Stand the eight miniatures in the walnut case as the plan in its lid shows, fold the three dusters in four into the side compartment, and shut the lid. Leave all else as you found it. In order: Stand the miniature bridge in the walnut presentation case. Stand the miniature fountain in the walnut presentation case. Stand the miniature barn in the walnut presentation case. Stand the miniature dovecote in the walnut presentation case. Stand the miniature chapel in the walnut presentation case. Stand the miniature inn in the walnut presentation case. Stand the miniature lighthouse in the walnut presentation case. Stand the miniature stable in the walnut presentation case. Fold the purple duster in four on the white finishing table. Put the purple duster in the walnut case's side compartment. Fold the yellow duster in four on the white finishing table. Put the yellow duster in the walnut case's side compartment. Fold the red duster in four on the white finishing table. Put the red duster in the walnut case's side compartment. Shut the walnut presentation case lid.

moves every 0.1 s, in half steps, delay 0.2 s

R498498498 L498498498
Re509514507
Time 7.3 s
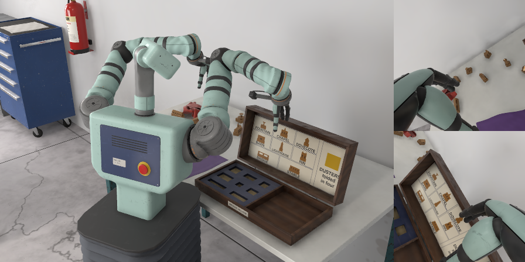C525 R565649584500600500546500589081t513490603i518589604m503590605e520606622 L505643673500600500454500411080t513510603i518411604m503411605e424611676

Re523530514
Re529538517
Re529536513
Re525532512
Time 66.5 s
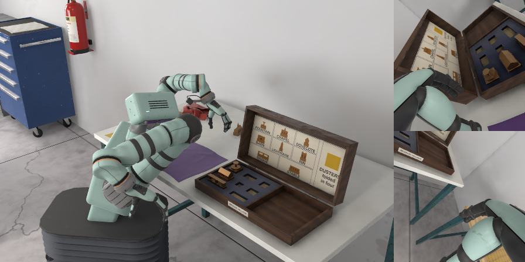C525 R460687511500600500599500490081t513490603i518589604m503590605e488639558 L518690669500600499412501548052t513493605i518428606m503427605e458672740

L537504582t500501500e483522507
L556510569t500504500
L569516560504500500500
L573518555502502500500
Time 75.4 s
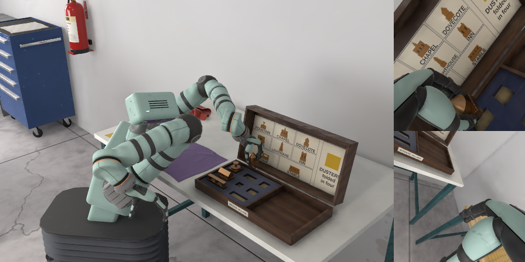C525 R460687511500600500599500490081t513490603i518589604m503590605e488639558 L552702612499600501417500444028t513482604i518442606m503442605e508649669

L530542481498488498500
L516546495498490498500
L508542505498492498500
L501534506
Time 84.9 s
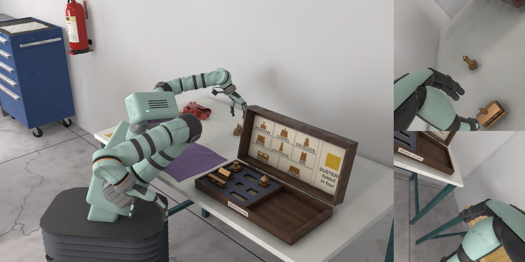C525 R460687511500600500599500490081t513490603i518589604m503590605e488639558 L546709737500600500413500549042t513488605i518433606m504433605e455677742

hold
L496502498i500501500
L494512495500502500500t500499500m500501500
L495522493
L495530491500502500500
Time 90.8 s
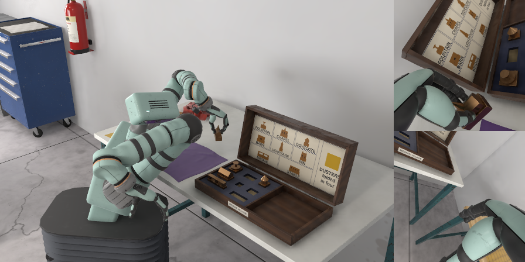C525 R460687511500600500599500490081t513490603i518589604m503590605e488639558 L519691653500600501401500489016t514477605i519449606m504448605e482655723

L538510431498472500500
L550512438498470500500t501482495
L557512445498470498500
L561512449498470498500
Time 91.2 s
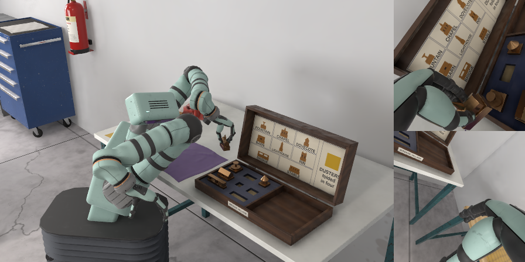C525 R460687511500600500599500490081t513490603i518589604m503590605e488639558 L527694637499600501405499469016t514477605i519449606m504448605e495646704

L561514451498468498500
L559518451500470498500
L552528458500474498500
L541538472498478498500
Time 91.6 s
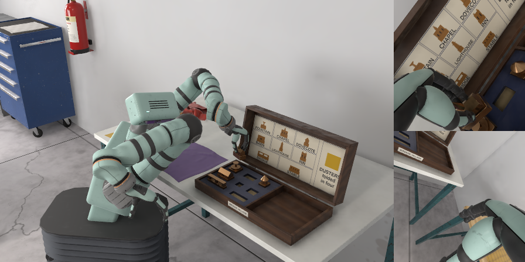C525 R460687511500600500599500490081t513490603i518589604m503590605e488639558 L541698626499600501415500447016t513477605i519449606m504448605e503645685

L525544486498484498500
L512546499498490500500
L504542504498492500500
L500534504
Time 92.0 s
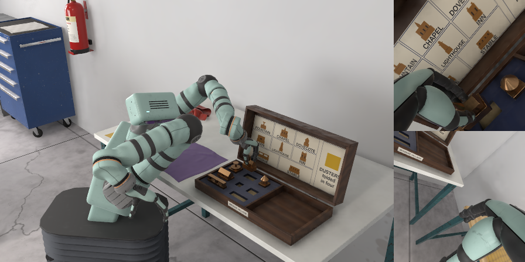C525 R460687511500600500599500490081t513490603i518589604m503590605e488639558 L547709621499600501423500437016t513477605i519449606m504448605e507649676

L500522502498498498500
L498514502498498500500e514522501
L498504502e510516501
L498498502500500500500
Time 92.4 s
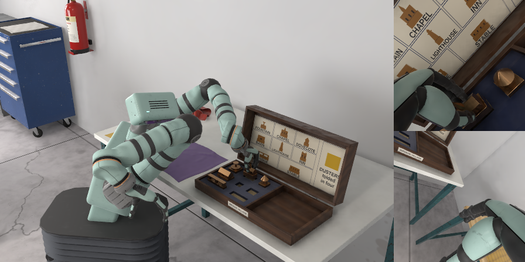C525 R460687511500600500599500490081t513490603i518589604m503590605e488639558 L548715621500600500424500435016t513477605i519449606m504448605e510652676

hold
L498494502
hold
hold
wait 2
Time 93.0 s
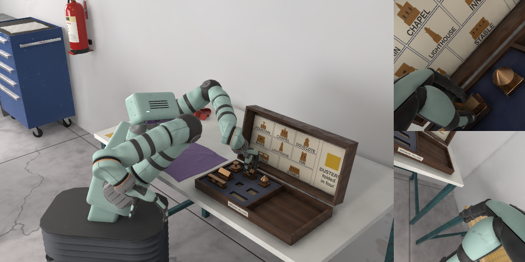C525 R460687511500600500599500490081t513490603i518589604m503590605e488639558 L548716622499600500424500435016t513477605i519449606m504448605e510653676

L496494504
hold
hold
L498494502
hold
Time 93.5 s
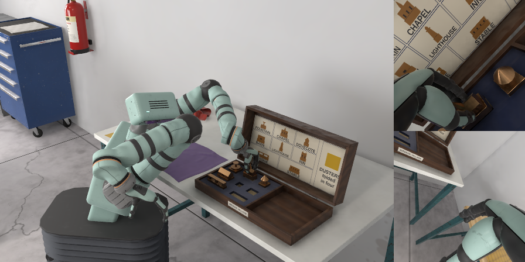C525 R460687511500600500599500490081t513490603i518589604m503590605e488639558 L548716622499600500424500435016t513477605i519449606m504448605e510653676

hold
L498498502
L498500502500498500500
L498500502
L498500502
L498502502
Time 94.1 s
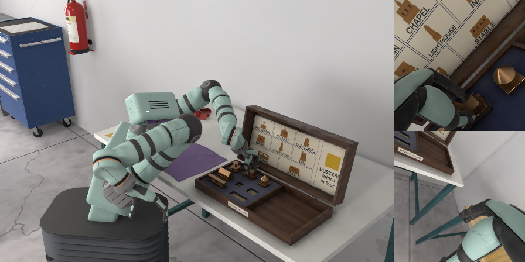C525 R460687511500600500599500490081t513490603i518589604m503590605e488639558 L548717622499600500425500434016t513477605i519449606m504448605e510653676

L498502502
L498502502
L498500502
hold
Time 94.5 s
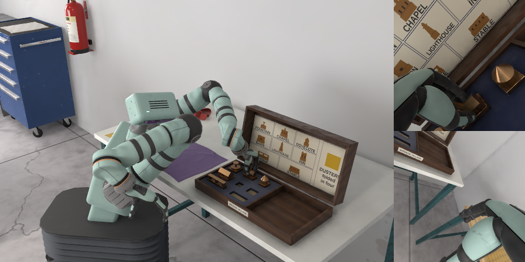C525 R460687511500600500599500490081t513490603i518589604m503590605e488639558 L548718622499600500425500434016t513477605i519449606m504448605e511654676

hold
hold
L498498500t500491498i499506498m500503499
Lt500499500i500500501m500501500
Lt500501500i500499500m500499500
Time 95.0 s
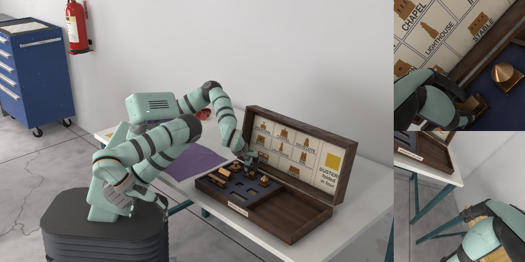C525 R460687511500600500599500490081t513490603i518589604m503590605e488639558 L548719622499600500425500434016t513477605i519449606m504448605e511654676

L498498502t500501500i500499500m500498500
Lt500502499i500498499m500498499
Lt500502500i500497500m500497500
Lt500508499i500490499m500492500
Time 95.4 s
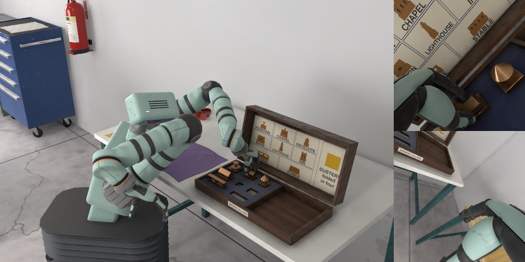C525 R460687511500600500599500490081t513490603i518589604m503590605e488639558 L548719622499600500425500434020t513480605i519447606m504446605e511654676

Lt500506500m500492500
Lt500503500
Li499497500
hold
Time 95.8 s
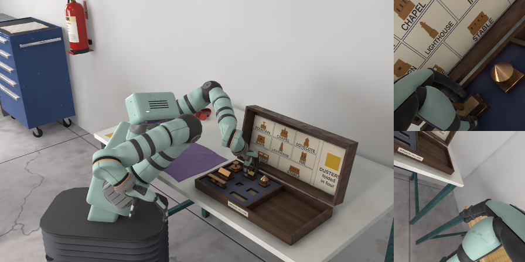C525 R460687511500600500599500490081t513490603i518589604m503590605e488639558 L548719622499600500425500434035t513486605i519438605m504438605e511654676

Lt500499500i499500500
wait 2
L498484502
L498468500500502500500m500499500
L496450500500504498500
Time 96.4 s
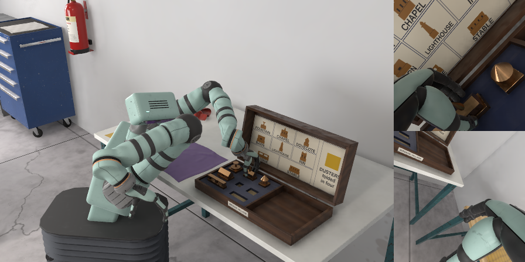C525 R460687511500600500599500490081t513490603i518589604m503590605e488639558 L548718622499600500425500434034t513484605i518437605m504438605e510653676

L492436503500506498500t500501500i500499500m500498500
L481428514500514500500m500499500
L466430525500524500500t500502500i500498500m500499500
L450446538500530500500
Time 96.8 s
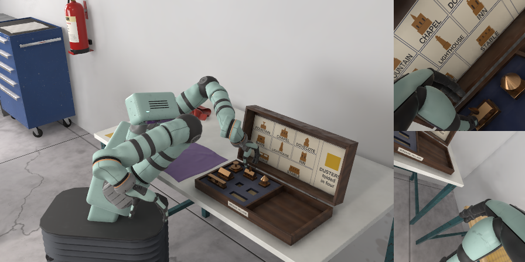C525 R460687511500600500599500490081t513490603i518589604m503590605e488639558 L546705623500600500421500439036t513485605i518437605m504436605e506648680

L442464545500532500500i500498500m500499500e475502578
L440474547500534500500i500499500m500499500e475512582
L438476547500536502500t500502500i500499500m500498500e471516580
L437476549502534502500i500499500
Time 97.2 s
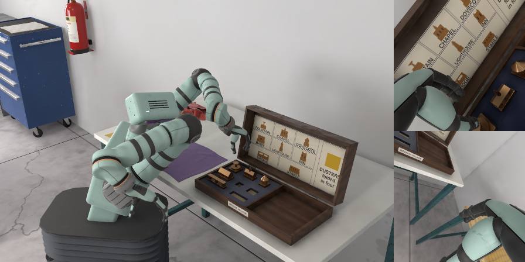C525 R460687511500600500599500490081t513490603i518589604m503590605e488639558 L534697632501600500408501460038t513486605i518435605m504435605e499646696

L439476553502534502500i500498500m500498500
L444478563500532502500
L455482576500528502500t500502500i500498500
L470486588502522502500m500499500
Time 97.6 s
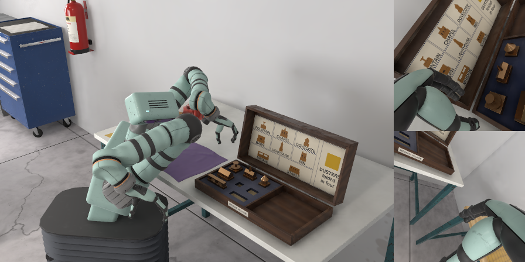C525 R460687511500600500599500490081t513490603i518589604m503590605e488639558 L522692644501600499401501485042t513488605i518433605m503433605e489651715

L484490593502518502500t500502500i500498500m500498500
L492490594502514502500i500499500
L494490594502512502500t500502500i500498500m500498500
L498492594500510500500i500499500
